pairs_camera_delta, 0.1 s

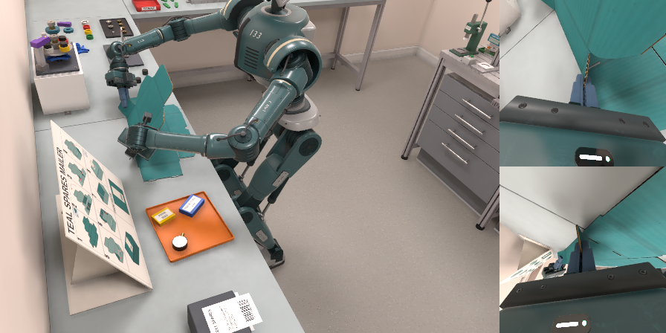R -469 -235 1581, 19 98 -4, 48 -6 87, 2. L -374 -58 1381, -28 11 95, 82 55 17, 2. Base. Camera 915, 8 -76 -64

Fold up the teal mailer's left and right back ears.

R: position x=-6 y=+1 z=+1 rotation rx=-0.5 ry=+15.6 rz=-5.4 grip=-2 | L: position x=-4 y=+3 z=-1 rotation rx=+9.6 ry=+0.9 rz=-13.9 grip=-2 | base forward=+0 left=+0 turn_left=+0.0
